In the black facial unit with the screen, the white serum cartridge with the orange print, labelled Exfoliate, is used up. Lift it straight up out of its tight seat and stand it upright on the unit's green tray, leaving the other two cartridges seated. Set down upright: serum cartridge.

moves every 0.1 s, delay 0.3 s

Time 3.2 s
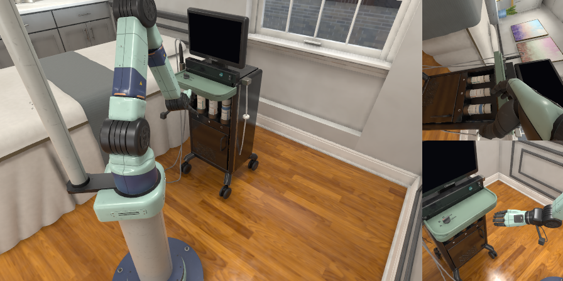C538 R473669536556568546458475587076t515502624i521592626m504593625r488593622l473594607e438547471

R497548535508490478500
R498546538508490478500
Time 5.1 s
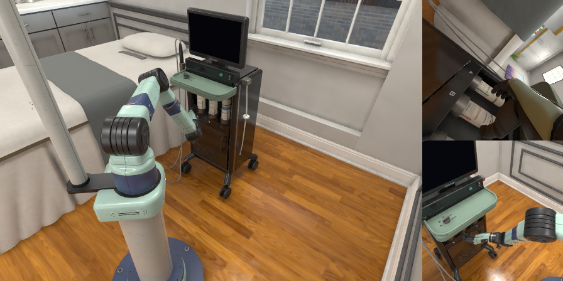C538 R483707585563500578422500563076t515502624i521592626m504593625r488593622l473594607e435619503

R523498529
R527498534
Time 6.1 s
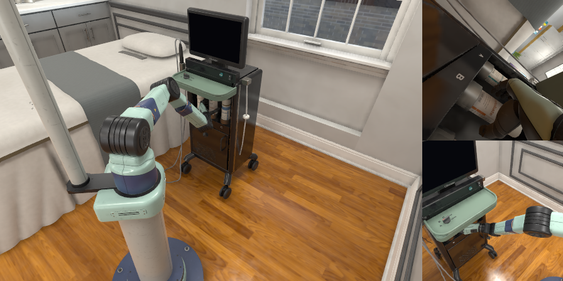C538 R498706605563500578422500563076t515502624i521592626m504593625r488593622l473594607e447629502

R500500500
hold
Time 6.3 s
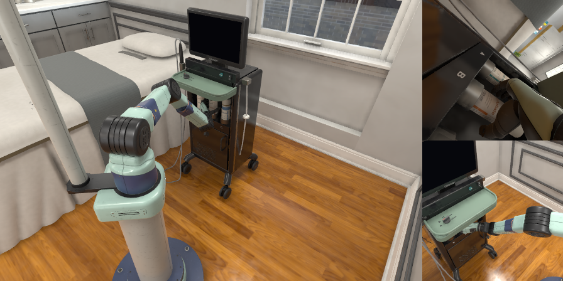C538 R499706605563500578422500563076t515502624i521592626m504593625r488593622l473594607e447629501

Rt500506500i500496500m500495500r500495500l500496501
hold
Rt500506500i500496500m500495500r500495500l500495501
Rt500505500i500496500m500495500r500495500l500493501
Rt500505500i500496500m500495500r500495500l500493501
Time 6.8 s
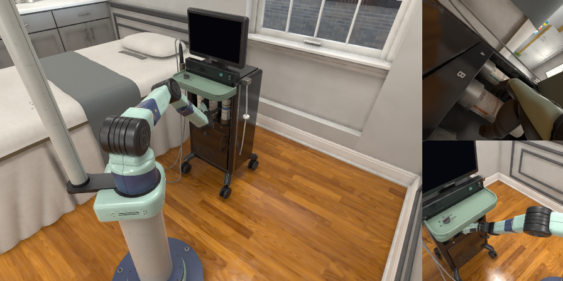C538 R499706605563500578422500563071t515504624i521590626m504590625r488591622l473591608e448629501

Rt500505500i500496500m500495500r500495500l500494500
Rt500504500i500496500m500495500r500495500l500496500
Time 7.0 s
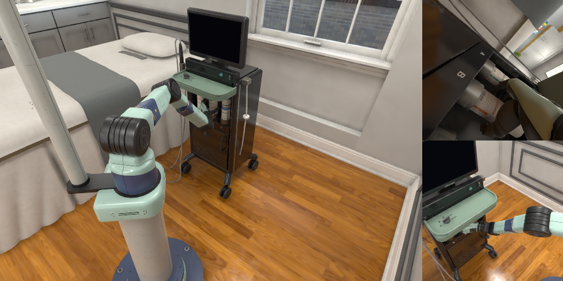C538 R499706605563500578422500563065t515508624i521588626m504587625r488588622l473588609e447629501

Rt500504500i500496500m500495500r500495500l500496500
Rt500504500i500496500m500495500r500495500l500495500
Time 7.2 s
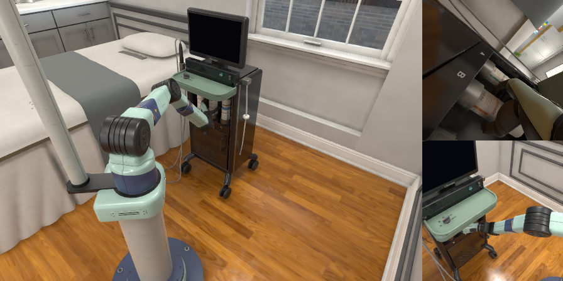C538 R499706605563500578422500563059t515511624i521585626m504584625r488584622l473583609e447629501

Rt500504500i500495500m500495500r500495500
Rt500499500i500495500m500499500r500498500l500496500
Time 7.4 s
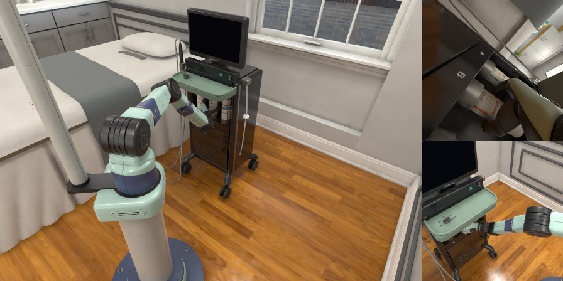C538 R499706605563500578422500563054t515513624i521583626m504581625r488581622l473581609e447629501

Ri500495500r500501500l500496500
Ri500494500r500501500l500495500
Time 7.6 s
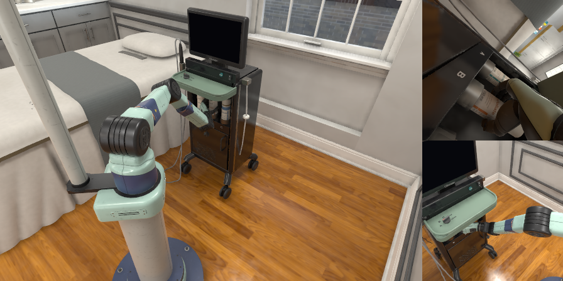C538 R499706605563500578422500563050t515515624i521581626m504579626r488579622l473577609e447629501

Rt500509499i500496499m500497499r500499500l500499500
Rt501524496i500490498m500493498r500497499l500501500
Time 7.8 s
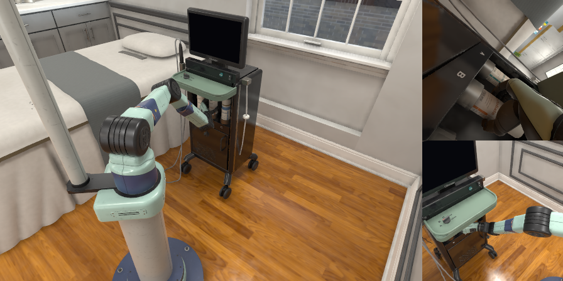C538 R499706605563500578422500563049t515514624i521578626m504578626r488578622l473575609e447629501

Rt503538490i500484496m500490497r500495499l500501500
R500498500t503539489i499481496m500489498r500495499l500498500
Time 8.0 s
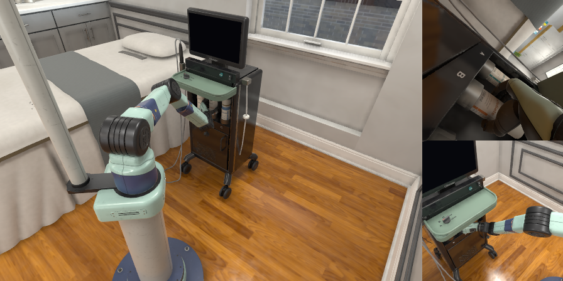C538 R498706605563500578422500563049t515513624i521576626m504578625r488579622l472573609e447629501

R499494500t504538488i499479495m500488497
R499490500l500497500
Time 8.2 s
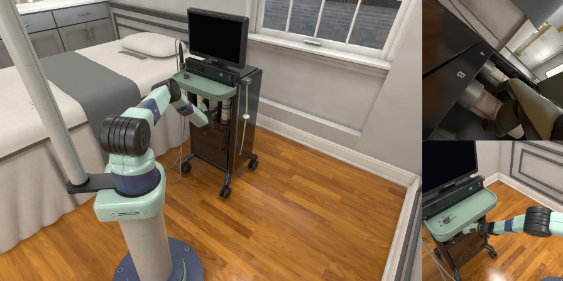C538 R499706605563500578422500563046t515516624i521576625m504577625r488578621l472574609e448629501

R499486500t502538488r500495499l500497500
R499484501
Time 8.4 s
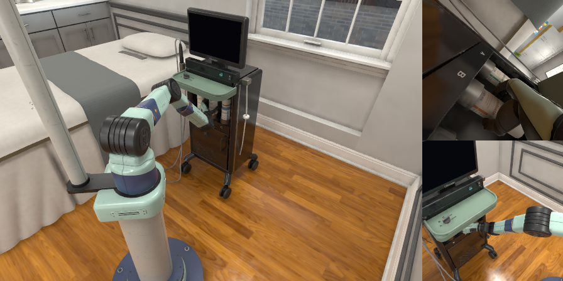C538 R499706605563500578422500563044t515517624i521576625m504576625r487577621l472574609e447629502

R499484501
R500485501
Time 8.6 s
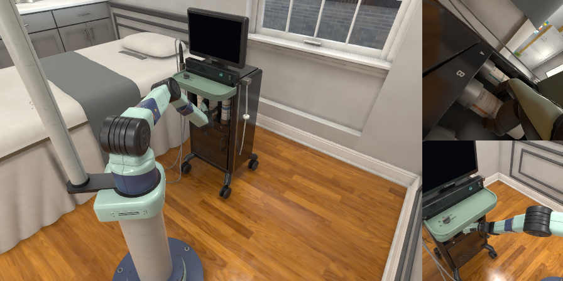C538 R499704605563500578422501563044t517517624i521576625m504576625r487577621l472573609e447627502

R500486501
R499489500
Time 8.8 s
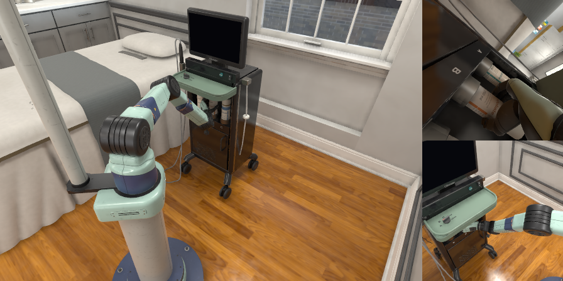C538 R499702605563500578422501563044t516517624i521576625m504576625r487576621l472573609e446625502

R500493500
hold
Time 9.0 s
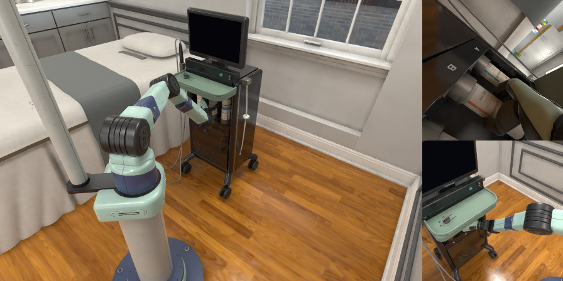C538 R499699605563500578422501563044t517517624i521576625m504576625r487576621l472573609e446623502

Rt499538488i500478495m501488497r501496500l501498500
hold
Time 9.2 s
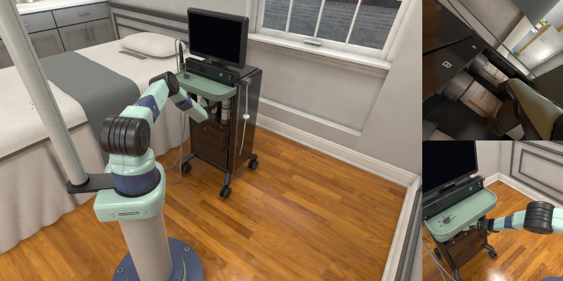C538 R498698605563500578422500563044t517517624i520576625m504576625r487576621l472572609e446621502

hold
R493499491
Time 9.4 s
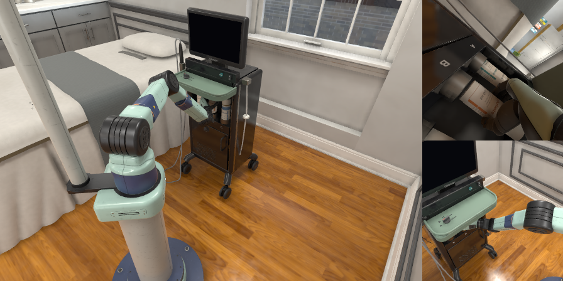C538 R499697605563500578422500563044t517517624i520576625m504576625r487576621l472572609e446621502

R485500481e484488502
R474500468t498538487r500495499
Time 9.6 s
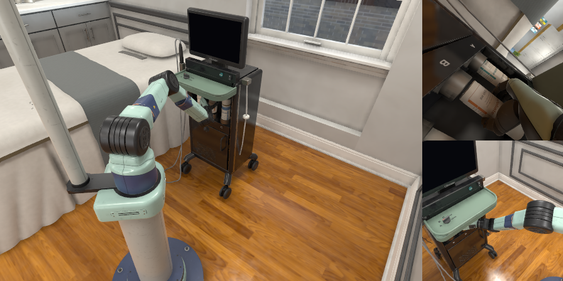C538 R499697605563500578422500563044t517517624i521576625m504576625r488576622l473572609e446621502

R466500459
R460499451
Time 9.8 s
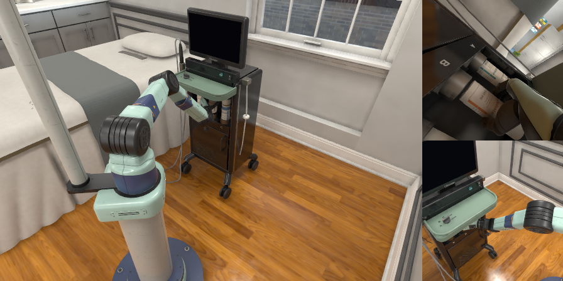C538 R498697604563500578422500563044t517517624i521576625m504576625r488576622l473572609e444619503

R457499447
R456499445500501499500
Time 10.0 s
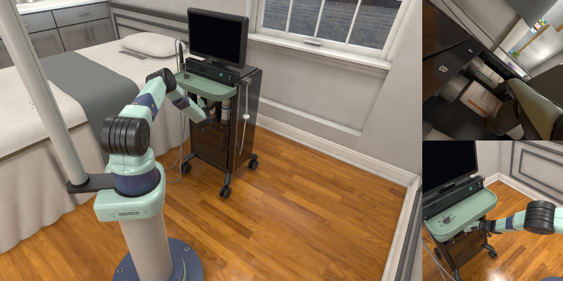C538 R493697598563500578422500563044t517517624i521576625m504576625r488576622l473572609e440616503

R456499445499500499500
R456497445499500498500
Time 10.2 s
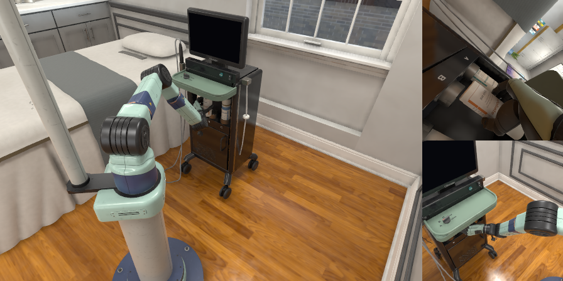C538 R486697590563500578422500563044t517517624i521576625m504576625r487576622l473572609e435611503

R457493445t497538488e468480495
R461479450
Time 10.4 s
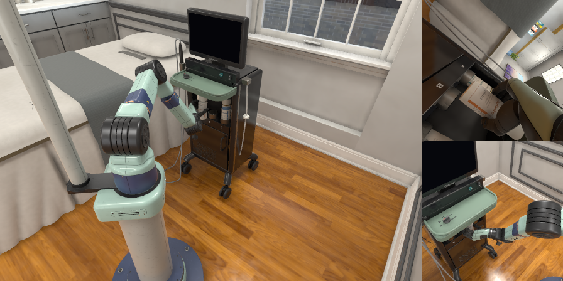C538 R479697581563500578422500563044t517517624i521576625m504576625r487576622l473572609e430607503

R468465456499501499500
R479448468499501498500
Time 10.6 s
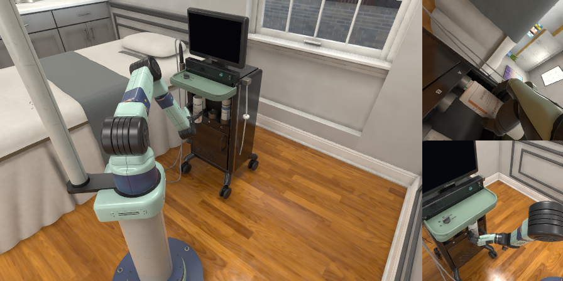C538 R472697572563500578422501563044t517517624i521576625m504576625r487576622l473572609e425604502

R488438479
R497431489
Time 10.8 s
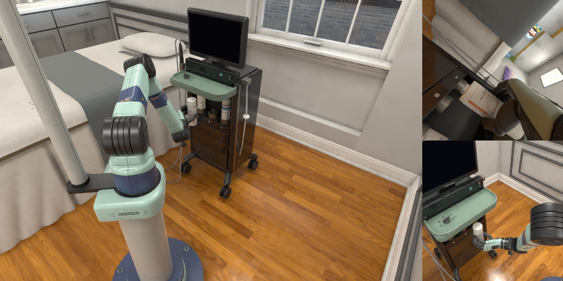C538 R465693563563500578422502563044t516517624i521576625m504576625r487576622l473572609e420598501

R501429494
R503428496e494435464
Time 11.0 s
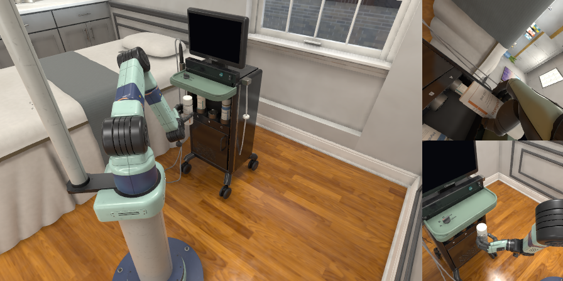C538 R461685558563500578422503563044t516517624i521576625m504576625r487576622l473572609e417588498

R504428497
R504429497
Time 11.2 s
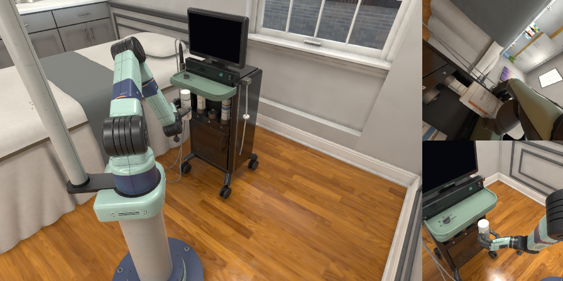C538 R461673556563500578422504563044t516517624i521576625m504576625r487576622l473573609e416577493

R506429499
R512433506
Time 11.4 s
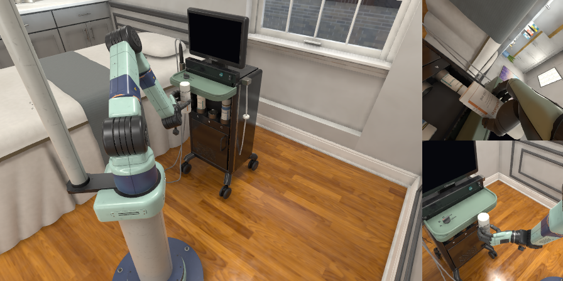C538 R462662556563500578422504563044t516517624i521576625m504576625r487576622l473573609e415567486

R520439516500500500500e509461462
R531455530e512481482
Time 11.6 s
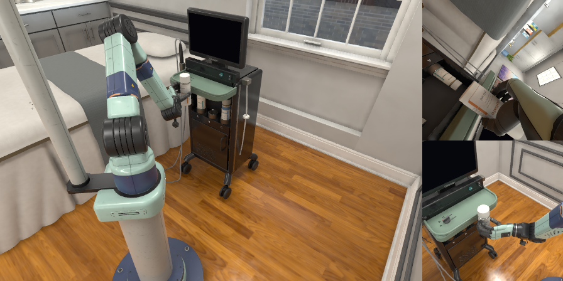C538 R462650555563500578423504563044t516517624i521576625m504576625r487576622l473573609e415556479

R539470540
R543485547
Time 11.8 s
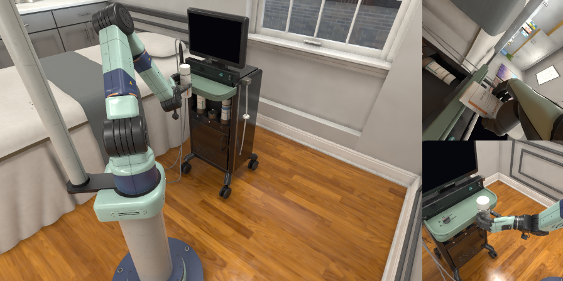C538 R464639556563500578423504563044t516517624i521576625m504576625r487576622l473573609e417549471

R544495547
R539504544
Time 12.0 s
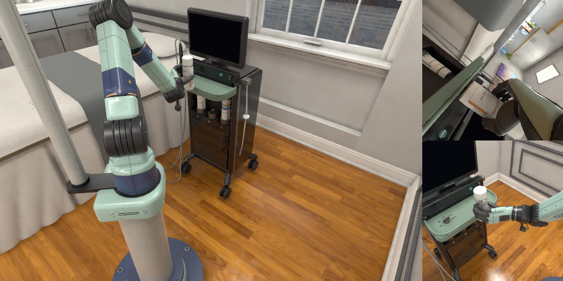C538 R469631562563500578422504563044t516517624i521576625m504576625r487576622l473573609e419547470

R534511537t497538487i499479495r501495499l501498499
R523518526
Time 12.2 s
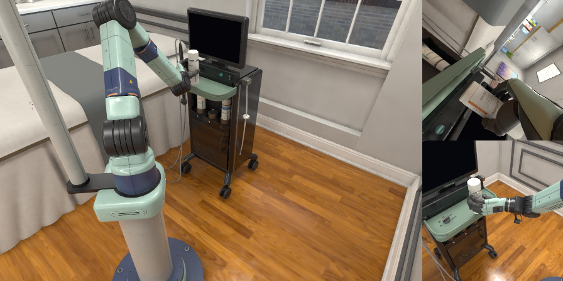C538 R477629569563500577423504563044t516517624i521576625m504576625r487576622l473573609e422550474

R515523516
R506523508
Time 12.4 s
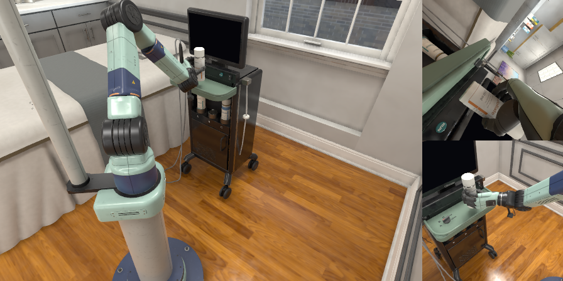C538 R483629577563500577423504563044t516517624i521576625m504576625r487576622l473573609e426554478

R503519504e501516513
R500512501
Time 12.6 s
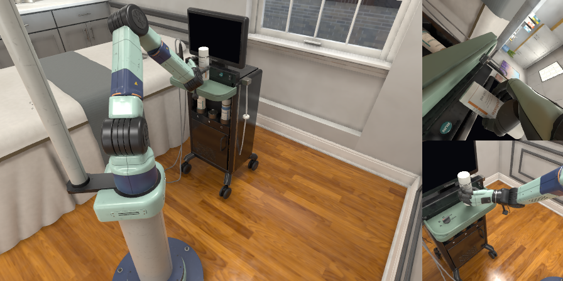C538 R487632581563500577423504563044t515517624i521576625m504576625r488577621l473573609e428558482

hold
hold
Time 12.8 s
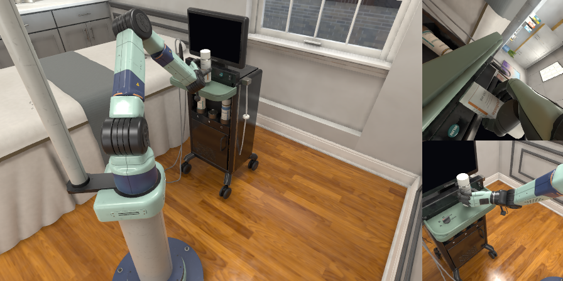C538 R488636582563500578423504563044t514517624i521576625m504576625r488577621l473573609e429561484

hold
R500500500
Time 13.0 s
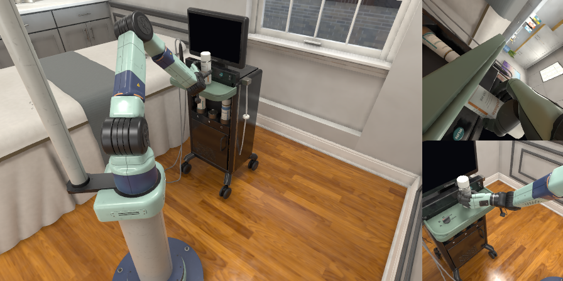C538 R488638582563500578422504563044t514517624i521576625m504576625r488577621l473573609e428562485

hold
Rt499520496i500489498m500494499r500497500l500498500
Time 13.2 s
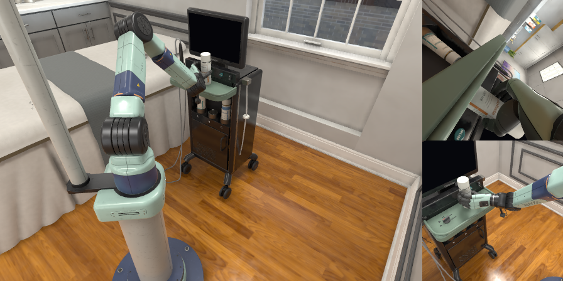C538 R488639582563500578422504563044t514517624i521576625m504576625r488577621l473573609e428563485

R500500500t501500500i500499500m500499500r500499500l500499500
Rt500498500i500502500m500502500r500502500l500502500
Rt499497500i500504500m500504500r500505500l500505500
Rt498491499i500511500m500511500r500511500l500514500
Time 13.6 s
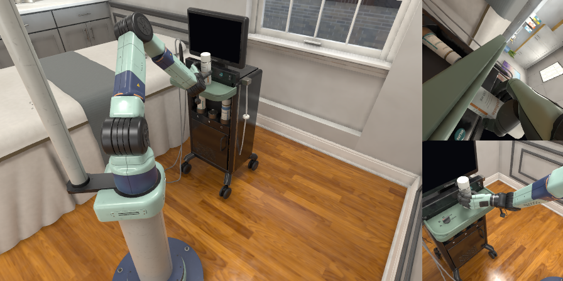C538 R488639582563500578422504563046t515515624i521576625m504576625r488577622l473573609e428563485

Rt499482499i500518500m500517500r500516500l500520498
Rt500486500i500513500m500513500r500512500l500515498
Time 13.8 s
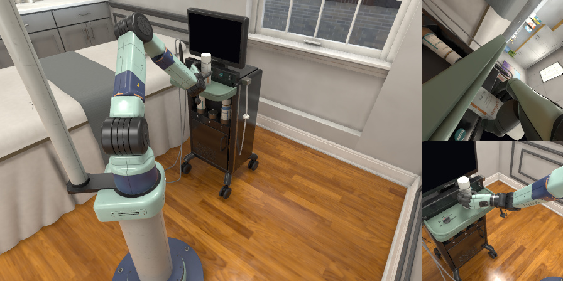C538 R488639582563500578423504563049t515513624i521578625m504578625r488579622l473575609e428563485

Rt501494501
Rm500501500
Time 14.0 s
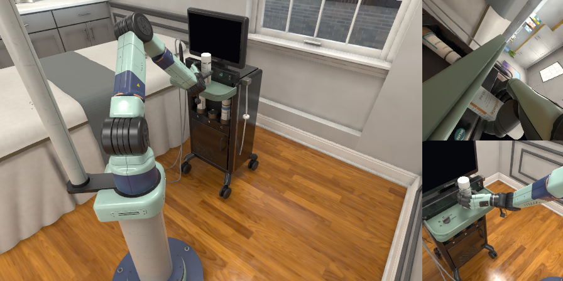C538 R488638582563500578422504563067t514506624i521588626m504587625r488588622l472587609e428563485

Rt500502500
R496500495
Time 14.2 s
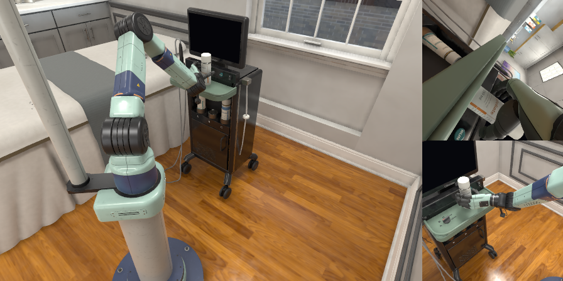C538 R488639582563500578422504563081t515498624i521594625m504593625r488594622l473594607e428563485

R490500488
R481498477
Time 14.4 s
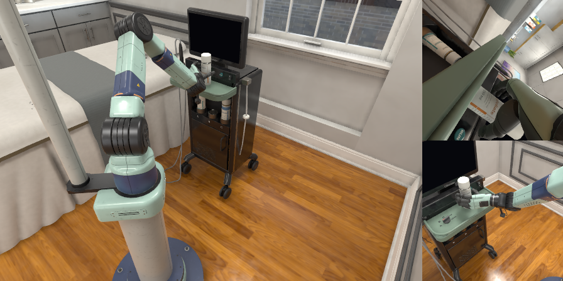C538 R488639582563500578422504563079t515499625i521594625m504593625r488594622l473594607e428563485

R473497467
R468494460
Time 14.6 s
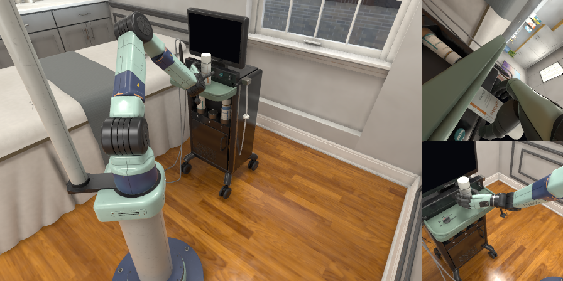C538 R487638581563500578423504563078t515500624i521594625m504593625r488594622l473594607e428562485

R467492458
R470489462
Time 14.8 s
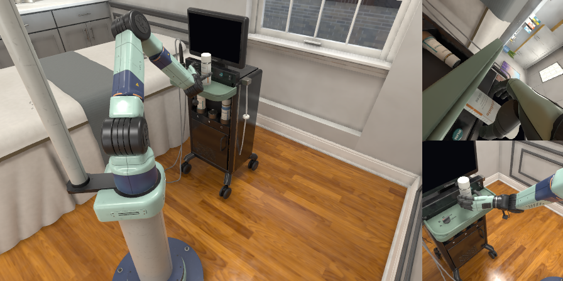C538 R483638576563500578422504563078t515500624i521594625m504593625r488594622l473594607e426559482

R474489468
R481491477
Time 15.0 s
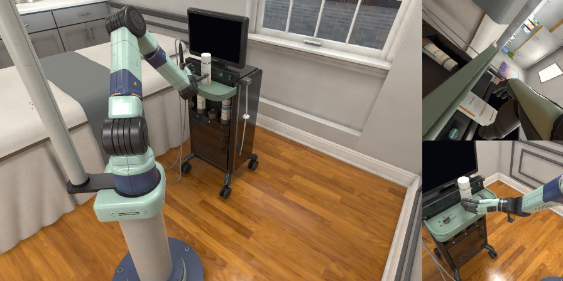C538 R478637569563500578422504563079t515500624i521594625m504593625r488594622l473594607e423555478

R490495487
hold
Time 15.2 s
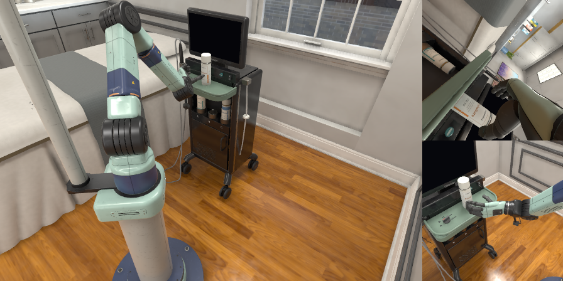C538 R473635563563500578422504563079t515500624i521594625m504593625r488594622l473594607e421551474

hold
hold
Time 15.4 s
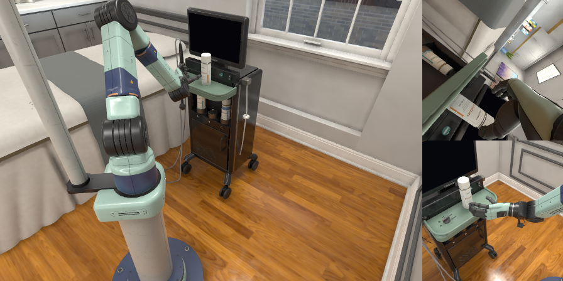C538 R470634560563500578422504563079t515500624i521594625m504593625r488594622l473594607e420548472

R500500500
hold
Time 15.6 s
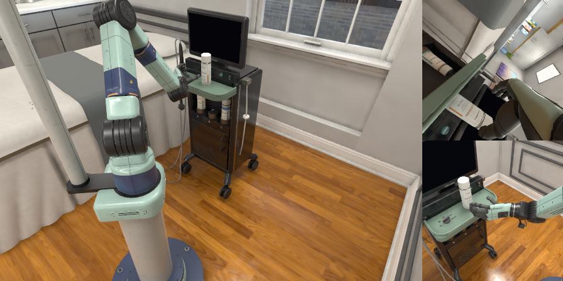C538 R470634560563500578422504563079t515500624i521594625m504593625r488594622l473594607e420548471

hold
hold
